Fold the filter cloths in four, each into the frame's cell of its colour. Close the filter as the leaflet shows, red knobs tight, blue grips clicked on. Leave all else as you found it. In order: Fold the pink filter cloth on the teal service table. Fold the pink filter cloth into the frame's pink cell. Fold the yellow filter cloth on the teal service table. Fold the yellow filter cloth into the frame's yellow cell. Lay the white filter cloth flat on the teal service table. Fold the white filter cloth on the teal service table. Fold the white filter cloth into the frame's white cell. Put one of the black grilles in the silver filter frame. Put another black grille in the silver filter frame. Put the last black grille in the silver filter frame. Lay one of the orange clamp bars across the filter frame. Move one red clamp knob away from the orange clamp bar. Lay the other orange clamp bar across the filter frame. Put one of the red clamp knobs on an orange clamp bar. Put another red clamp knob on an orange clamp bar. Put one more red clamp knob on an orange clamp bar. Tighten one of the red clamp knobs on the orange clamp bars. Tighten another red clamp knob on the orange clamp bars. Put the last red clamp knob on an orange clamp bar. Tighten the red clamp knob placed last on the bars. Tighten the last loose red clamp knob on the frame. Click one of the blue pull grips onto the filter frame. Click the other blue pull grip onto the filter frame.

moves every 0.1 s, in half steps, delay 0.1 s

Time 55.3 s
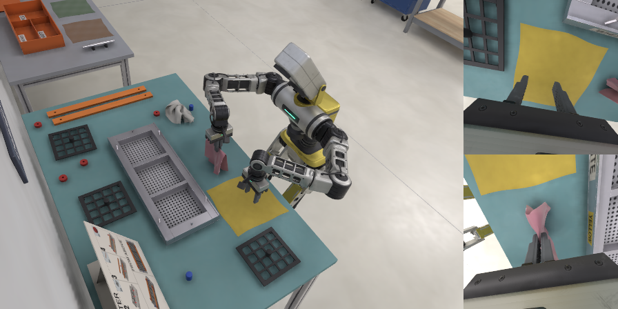C546 R512790530501600500416501445004e502750600 L549791468500600500445500584049e619745452

R480468506
R485476505
R489484502e502482504
hold
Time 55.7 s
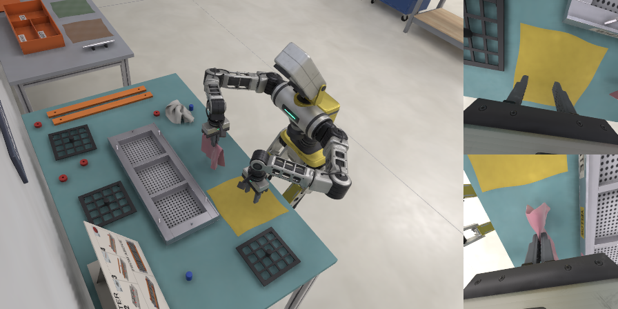C546 R508784531501600500416501445004e503746601 L549791468500600500445500584049e619745452

hold
R500500500
hold
hold
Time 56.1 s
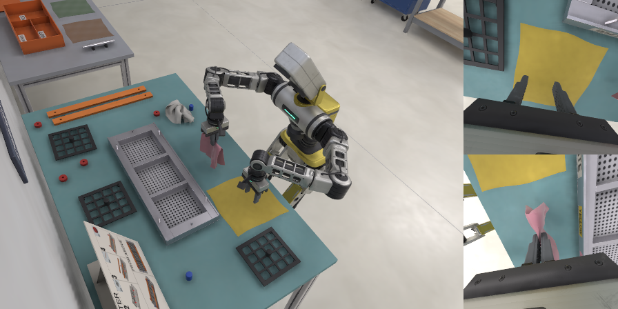C546 R508784531501600500416501445004e503745601 L549791468500600500445500584049e619745452

hold
hold
hold
hold
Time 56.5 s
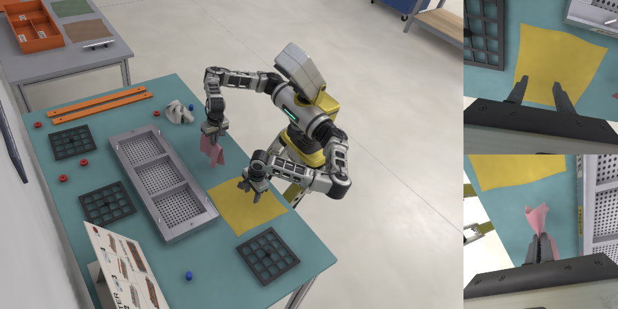C546 R508784531501600500416501445004e503745601 L549791468500600500445500584049e619745452

hold
hold
hold
hold
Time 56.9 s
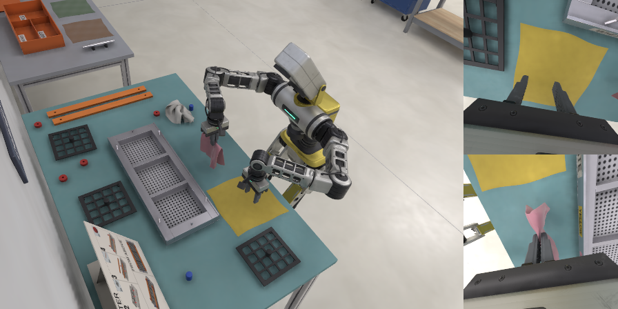C546 R508784531501600500416501445004e503745601 L549791468500600500445500584049e619745452

hold
hold
hold
hold
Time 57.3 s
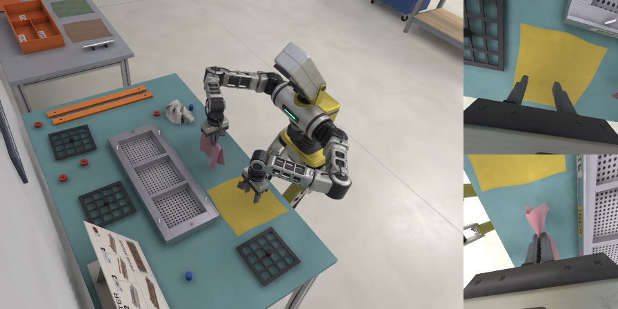C546 R508784531501600500416501445004e503745601 L549791468500600500445500584049e619745452

R485492497497502505500
R470486495495502508500
R455480492493500510500
R446476491491500513500
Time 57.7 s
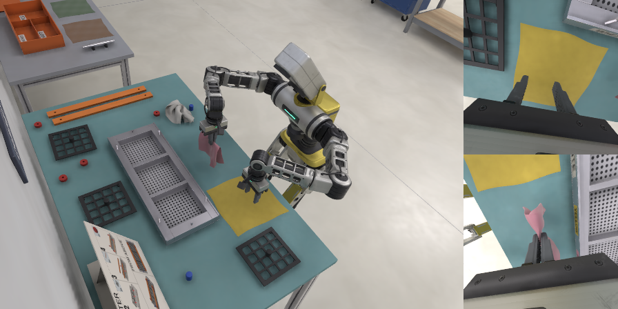C546 R504782530497600498416496446004e503744601 L549791468500600500445500584049e619745452

R442476494490500515500
R441478495490500515500
R441480495490500515500
R443482496490500515500
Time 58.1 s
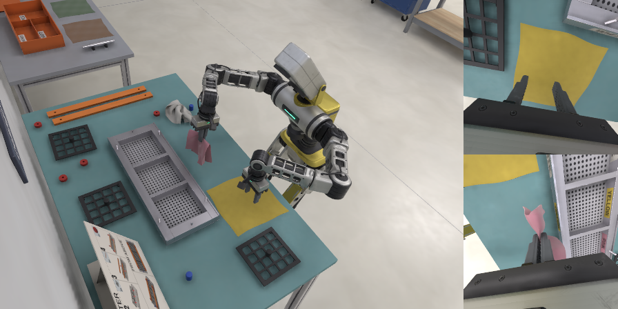C546 R491777529486599491417484446004e503742603 L549791468500600500445500584049e619745452

R442486498490500515500
R442490498491500513500e500494512
R442494501491500513500
R443496504491500513500
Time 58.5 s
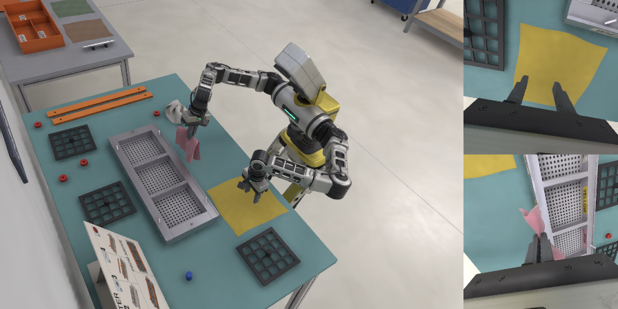C546 R478774528477596484420472448004e503741606 L549791468500600500445500584049e619745452

R442500505491500513500
R442500505491500513500
R441500507492500512500
R441502510492500512500
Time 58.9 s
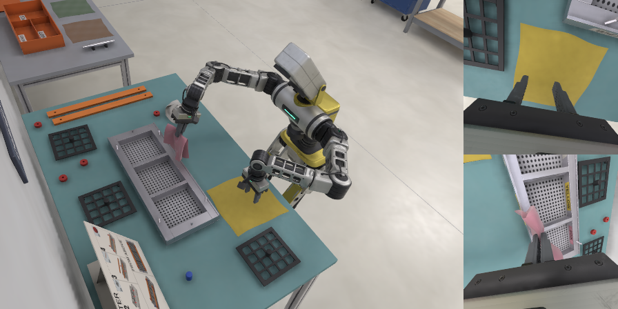C546 R466774529467592478423461450004e502743608 L549791468500600500445500584049e619745452

R440502511491502513500
R441500514491502513500
R441500514492500512500
R442502513492500512500
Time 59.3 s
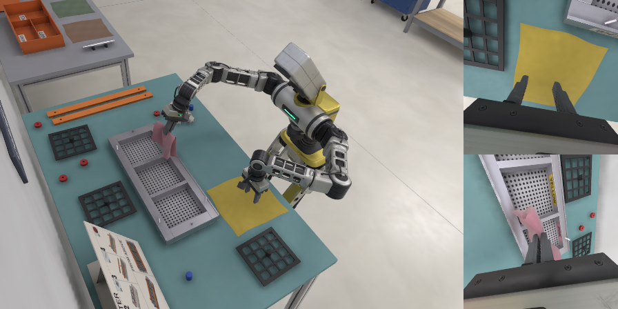C546 R453774532459587473427451453004e501745611 L549791468500600500445500584049e619745452

R440504511491500513500
R441504510491500513500e497506508
R443502511491500513500e500504512
R443502511492500512500
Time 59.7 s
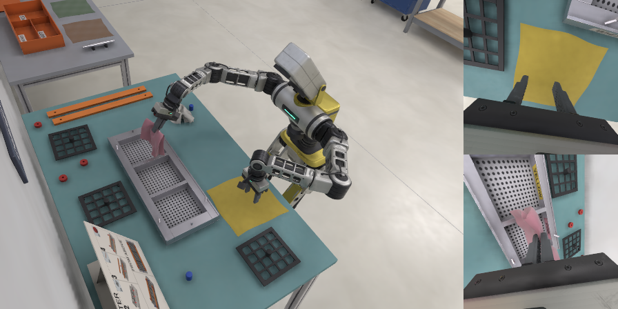C546 R440775534452582469431442456003e501747613 L549791468500600500445500584049e619745452

R444506509492500512500
R445510505492500512500
R446514503492500512500
R446518503493500510500
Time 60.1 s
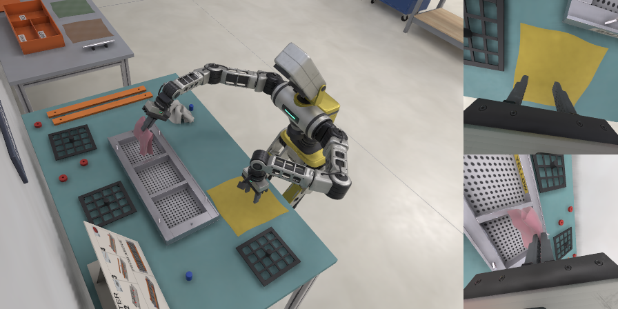C546 R428776536445576464437434459003e500750612 L549791468500600500445500584049e619745452

R447524501493500510500
R450526501493500510500
R460522503495500508500
R476512501497500505500
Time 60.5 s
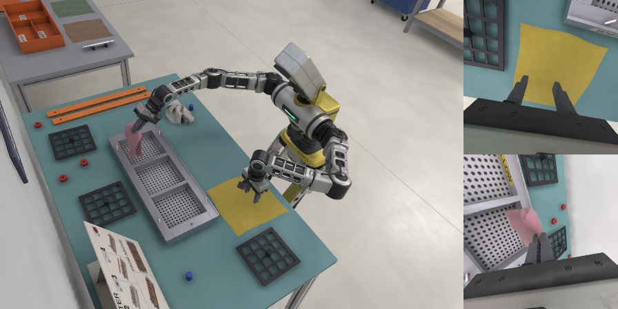C546 R417782537440570461441429462003e501754608 L549791468500600500445500584049e619745452

R488504500
R497502501
hold
hold
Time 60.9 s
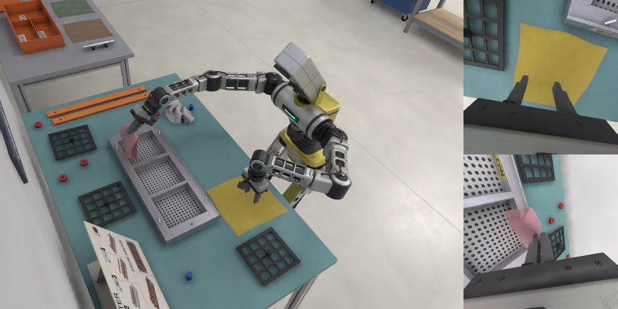C546 R414783537439569460442427463003e501755607 L549791468500600500445500584049e619745452

hold
hold
hold
R500498500499500502500
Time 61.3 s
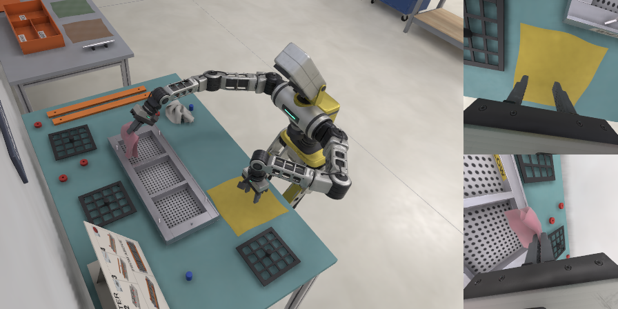C546 R414783537439569460442427463003e501755607 L549791468500600500445500584049e619745452

hold
hold
hold
R501508498
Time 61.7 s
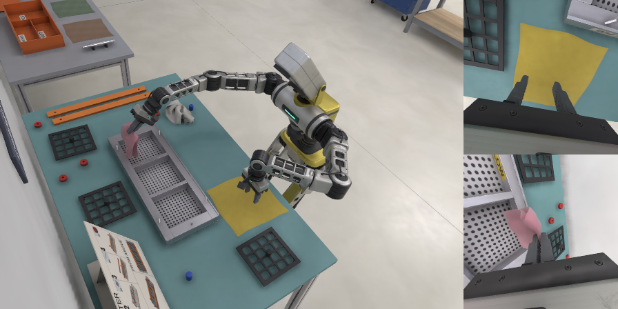C546 R414783537439568460443427463003e501755608 L549791468500600500445500584049e619745452

R504516498
R504520498
R499520497
R489518491498500503500
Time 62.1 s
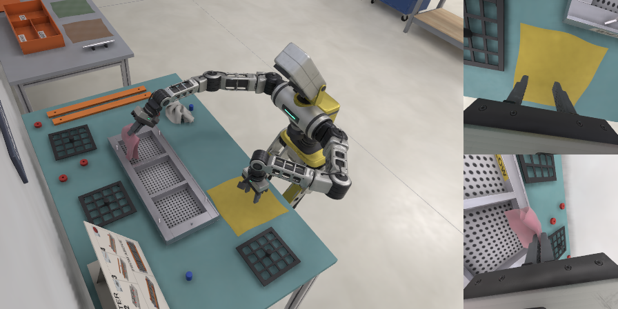C546 R415786537439568460443427463003e500757608 L549791468500600500445500584049e619745452

R483516486
R483516489498500503500
R492516495
R503520502
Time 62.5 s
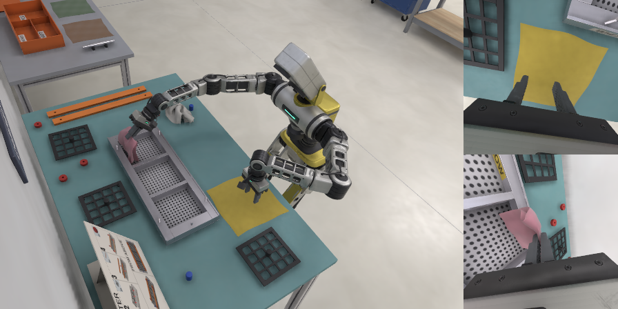C546 R412790534438566459444425464003e501759604 L549791468500600500445500584049e619745452

R512522508501500498500
R514522511
R517520511502500497500
R518520512502500497500
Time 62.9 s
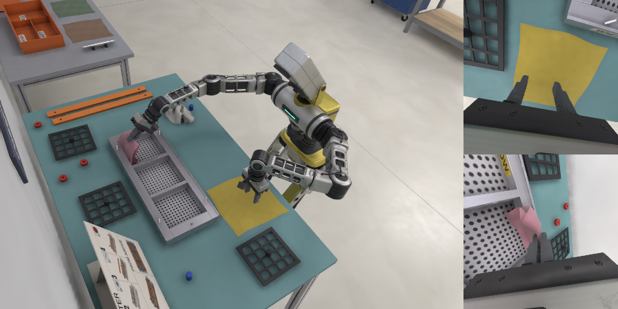C546 R414794536438567459444426463003e500761609 L549791468500600500445500584049e619745452

R518518512502500497500e496498524
R518518512502500497500
R518516512502500497500
R517520514502500497500
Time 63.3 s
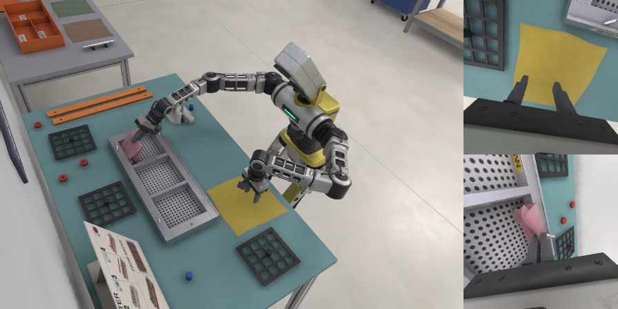C546 R418798538440569461442428462003e500761614 L549791468500600500445500584049e619745452

R517518511502500497500
R517518511502500497500
R518518512502500497500
R518518512502500497500
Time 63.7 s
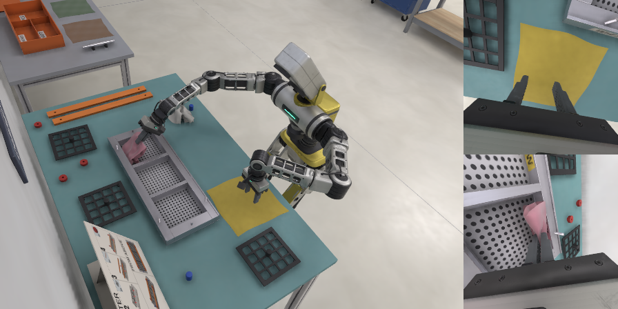C546 R422802541441571462440430461003e500762619 L549791468500600500445500584049e619745452

R518518512502500497500
R517518511502500497500
R517518511503500495500
R518518512
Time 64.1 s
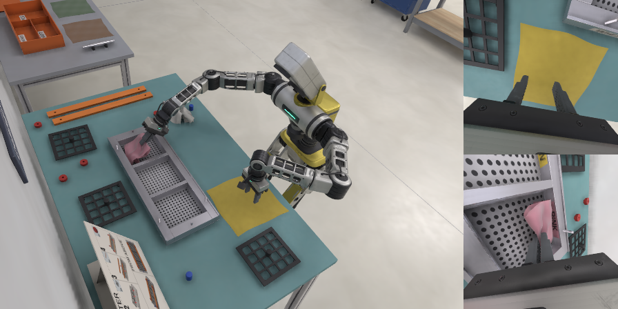C546 R426806544443574463438432460003e500763622 L549791468500600500445500584049e619745452

R518518512502500497500
R518518512502500497500
R517518511502500497500
R513514509502500497500
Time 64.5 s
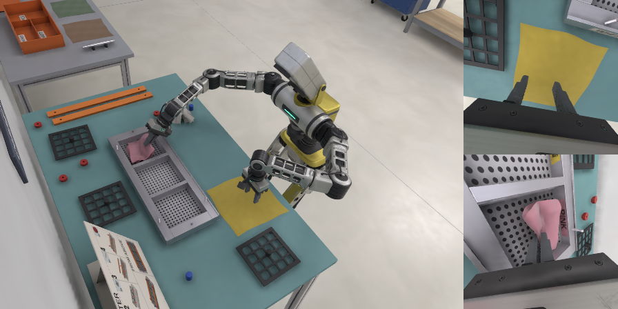C546 R430810546445576465436435459003e501765626 L549791468500600500445500584049e619745452

R508510505
hold
hold
hold
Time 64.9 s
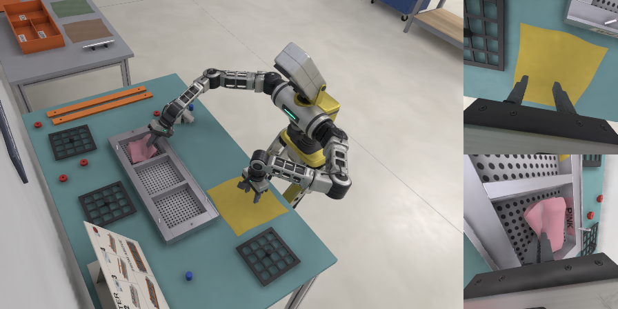C546 R432812547446577465436436458003e501765626 L549791468500600500445500584049e619745452

R503500502501500498500
R508502503
R509502504501500498500
R507502504501500498510
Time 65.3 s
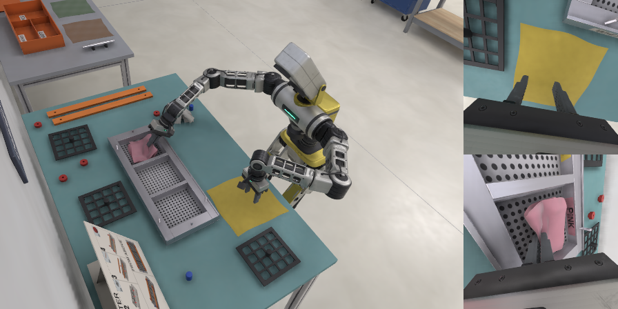C546 R433812548447577466435437458003e501765627 L549791468500600500445500584049e619745452

R503502502501500498506
R502500501501500498506
R500498500502500497500
R500496500501500498503
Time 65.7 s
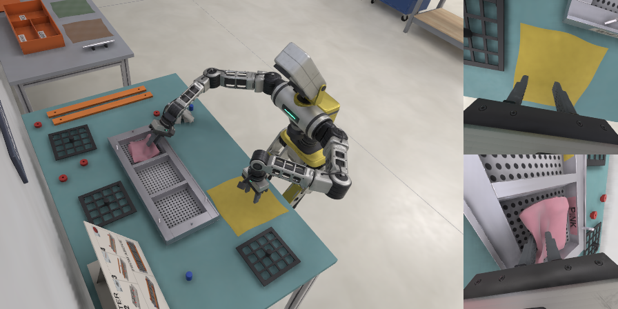C546 R433812548448579467434438457019e501765627 L549791468500600500445500584049e619745452

R506492502501500498500
R512484508
R513480509501500498500
R513480509
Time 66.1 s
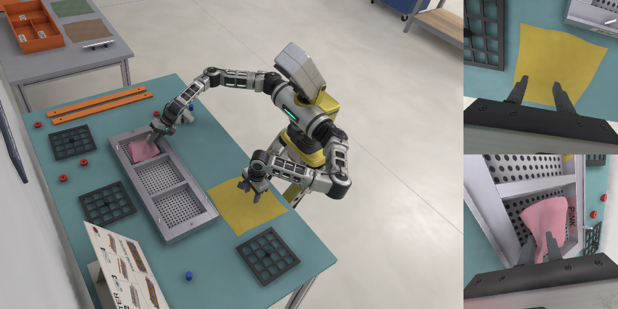C546 R435809549449579467433439457022e501763629 L549791468500600500445500584049e619745452

R512480508502500497500
R512480508503500495503
R513480506
R514480504502500497500
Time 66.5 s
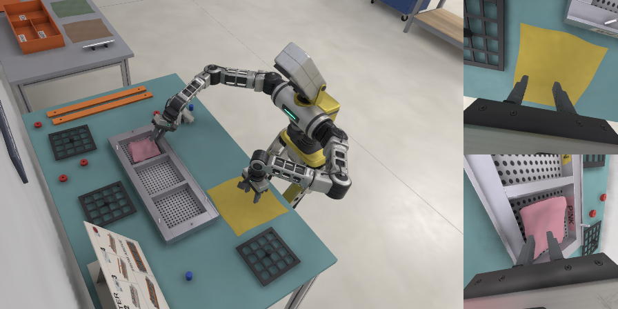C546 R438805551451581468432441456025e501761631 L549791468500600500445500584049e619745452

R514480504503500495500
R514480504503500495500e499482502
R512480503502500497500
R512480503503500495503
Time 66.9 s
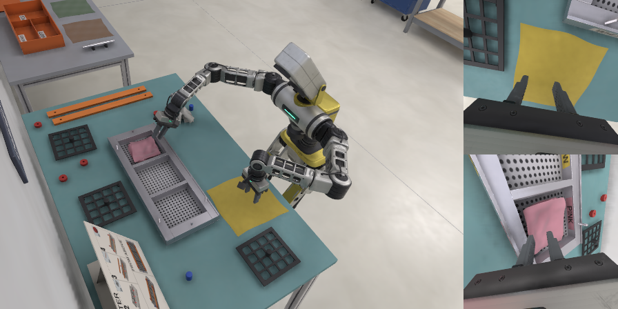C546 R441800552453583470430444455025e501758631 L549791468500600500445500584049e619745452

R519480500501504491500
R525478495500510488506
R533474493501516484500
R540468490502520482503
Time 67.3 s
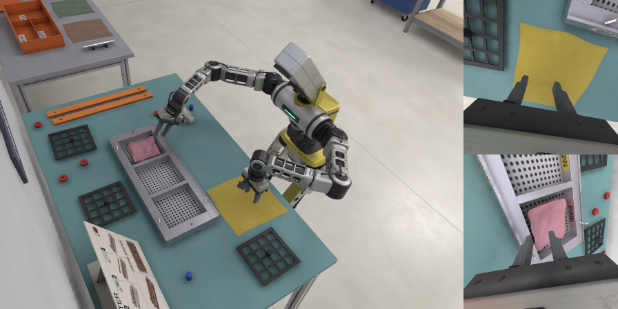C546 R446795551459587474423451460032e501756630 L549791468500600500445500584049e619745452

R544466490502520482500
R544466490501520479504
R544466490501522479500
R541466491500520481500
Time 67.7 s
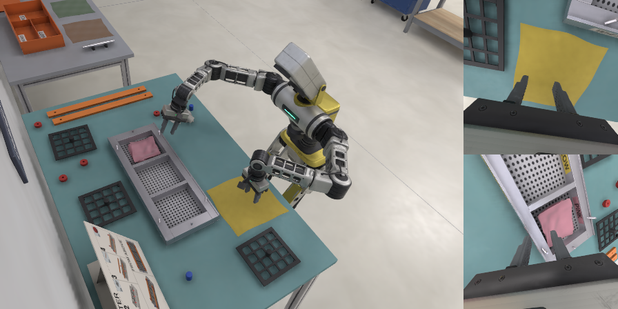C546 R456788549468593480411463473039e501751625 L549791468500600500445500584049e619745452

R533474493501516484500
R521482497502510489500
R509492497500504496500
R503498499
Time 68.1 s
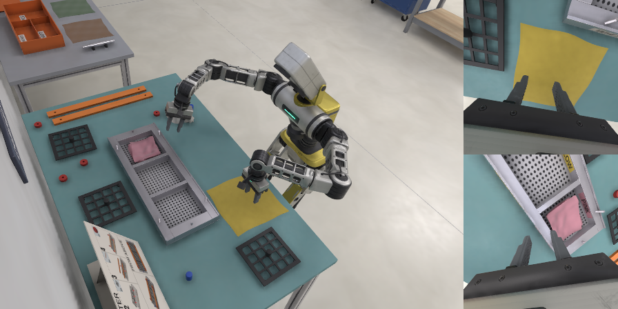C546 R461784548474595483406471480039e501749622 L549791468500600500445500584049e619745452

hold
hold
R524502499500508496500 L492500497
R554502497502518494503 L483500494
R580502497500526493500e501492506 L475502491
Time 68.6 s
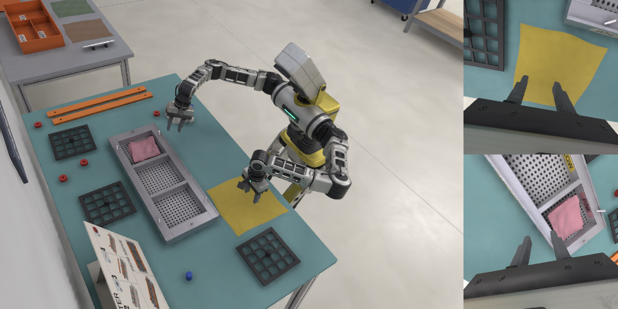C546 R465784548475596484405473484039e501749623 L548791467500600500445500583049e618745452

R596502495499532490500e502488501 L472502489
R600504493500534488500 L470502490
R600506488503534488500 L470502490
R598506485503534488500 L470504490
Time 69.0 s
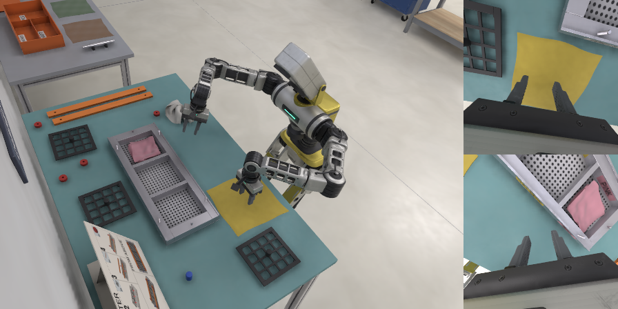C546 R485785546479597490402479507042e501747621 L542792465500600500445500584049e612745454

R596506484500534488504 L472506492
R593508481500534488500 L474506493
R592510479500534488500 L475506494
R590510475500534488500e504490453 L477506495
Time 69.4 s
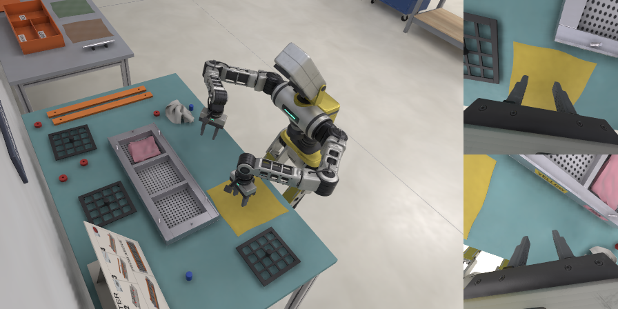C546 R505786543485599495406487531046e501747613 L536793464500600500445500584049e607745456

R587510473500534488500 L479506496
R582510469500534488500 L481508497
R579512465500534488503 L481508500
R577512462500534488500 L483508501
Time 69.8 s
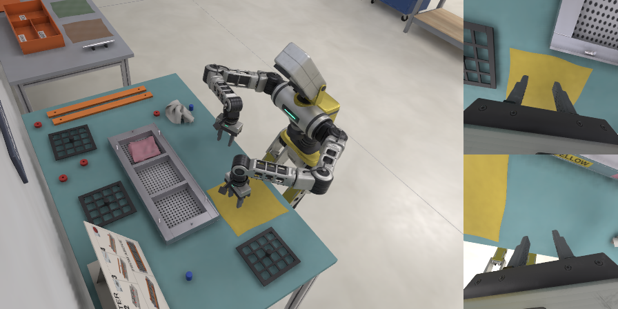C546 R524788536492600498416494554047e503746602 L531794463500600500445500584049e603746458

R575512461500532488500 L484508502
R570514457499528490500 L487510501
R566516452500524493500 L489512502
R565520451500518496500 L490514505
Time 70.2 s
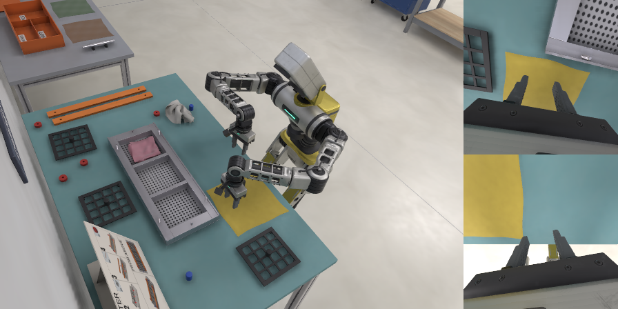C546 R540791527499600500430500572049e507747588 L528796463500600500445500584049e600747459

R564524449498512499500 L490518505
R562528447498510499500e537502436 L490522505
R562532445500508500500 L491524506
R561536442500508500500 L491526506
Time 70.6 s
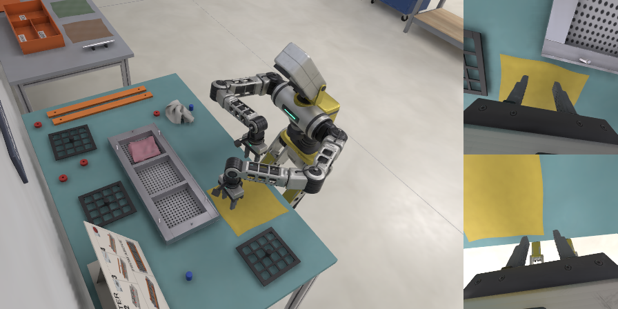C546 R554797516501600500438500578049e515748574 L526801464500600500445500584049e598749460

R560540441498510499500 L491528506
R556542439498510499500 L491532506
R553542439499508502500 L493532507
R541534451499506502500 L496526507
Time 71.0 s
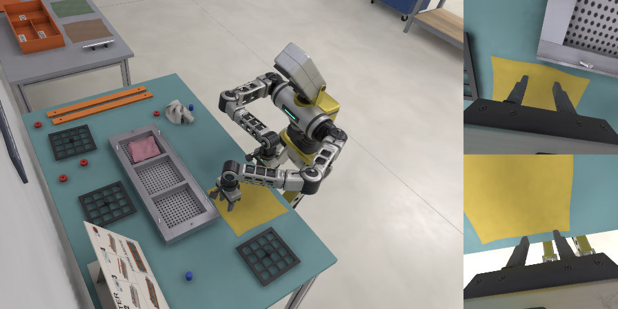C546 R567805503501600500443500582049e527752560 L524807466500600500445500584049e596752460

R526522467498504499500 L497516505
R511510483498502499500 L498508503
hold
hold
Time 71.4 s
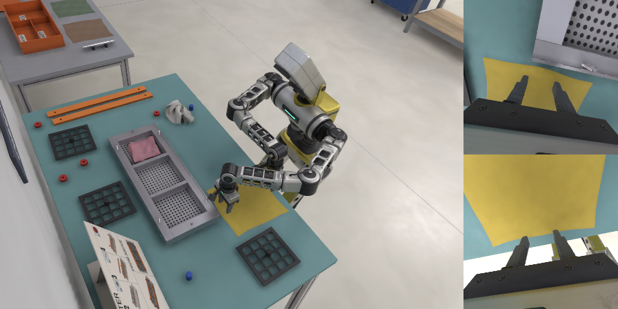C546 R572810497500600500445500584049e531754556 L523810467500600500445500584049e595753460

hold
R499512497 L499510502
R499524494 L499524502
R499530494 L501530503
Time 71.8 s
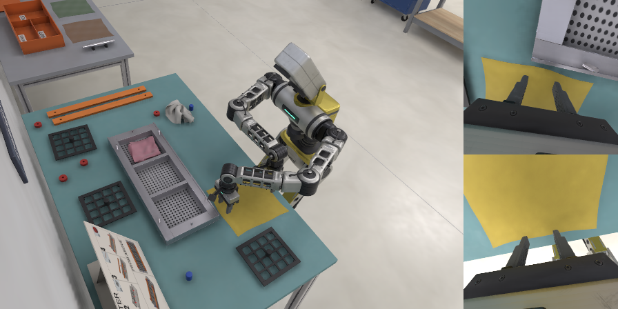C546 R571812496500600500445500584049e531756556 L523813467500600500445500584049e595754461

R499528494 L501528503
R499522497 L500522500
R500516500e500502500 L500516500
R500514500 L500514500
